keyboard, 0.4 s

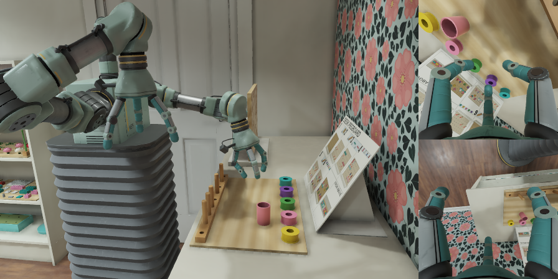R -165 179 720, 0 100 0, 72 0 69, 142, tips 0 -82 147, 71 41 147, -71 41 147. L 133 401 1025, 27 95 -14, -87 30 40, 59, tips 0 38 147, 33 -19 147, -33 -19 146. Base. Camera 530, -1 26 96, 100 5 0

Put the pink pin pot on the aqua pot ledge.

L> d5 f17 s78 i1 e3
